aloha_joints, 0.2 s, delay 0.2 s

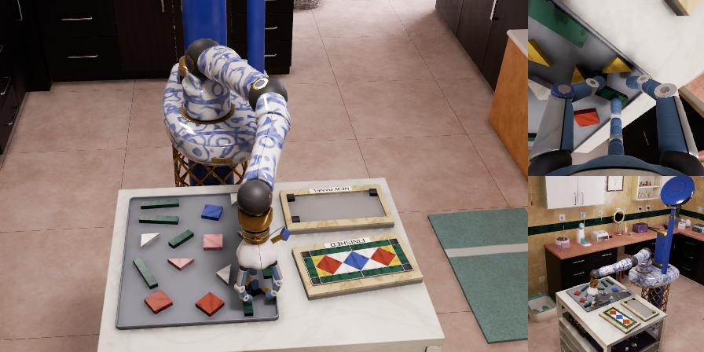R joints -33 79 -66 53 70 70 -25, 712 108 855, 15 2 -99, 98 16 15, 36, tips 0 -26 147, 22 13 147, -22 13 147. Torso joints 549. Base. Camera 1767 33 2001, -79 6 -61, 7 100 1
[-0.577, 1.386, -1.155, 0.924, 1.227, 1.228, -0.445, 0.25, 0.000, -0.026, 0.147, 0.022, 0.013, 0.147, -0.022, 0.013, 0.147, 0.549, 0.000, 0.000, 0.000]

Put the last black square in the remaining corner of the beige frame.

[-0.531, 1.387, -1.142, 0.911, 1.222, 1.225, -0.475, 0.25, 0.000, -0.026, 0.147, 0.023, 0.013, 0.147, -0.023, 0.013, 0.147, 0.549, 0.000, 0.000, 0.000]
